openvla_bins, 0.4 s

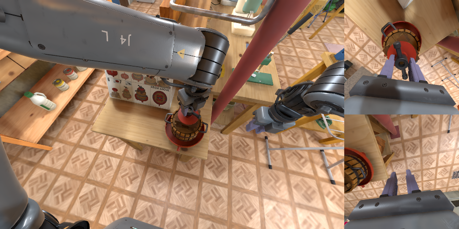R 331 57 466, 0 46 89, 97 22 -11, 26. L 69 -19 460, 0 46 89, 90 -39 20, 39. Base. Camera 645, 0 -46 -89

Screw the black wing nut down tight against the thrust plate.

128 128 128 128 128 128 71 129 125 123 118 110 138 253 128 128 128
